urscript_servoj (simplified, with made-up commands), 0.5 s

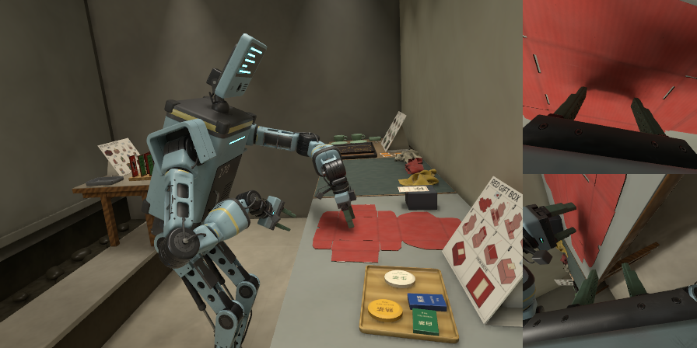R joints 38 47 -55 140 18 -53 112, 355 -65 58, 50 63 -60, -35 -48 -80, 44. L joints 101 13 -94 79 -116 76 -108, 574 31 30, 25 1 -97, -2 100 1, 80. Torso joints 421. Base. Camera 683 -1320 546, -31 93 -22, 95 29 -11
right: servoj([0.6680, 0.8140, -0.9649, 2.4460, 0.3089, -0.9200, 1.9608])
right: rq_move(153)
left: servoj([1.7635, 0.2223, -1.6467, 1.3761, -2.0310, 1.3204, -1.8878])
left: rq_move(70)
set_torso([0.421])
set_base([0.000, 0.000, 0.0000])

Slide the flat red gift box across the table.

right: servoj([0.0498, 0.5128, -0.7313, 2.2527, -0.3793, -0.3428, 2.2044])
left: servoj([1.7207, 0.1905, -1.6678, 1.3044, -2.0648, 1.2642, -1.9005])
set_base([0.000, 0.000, 0.0003])
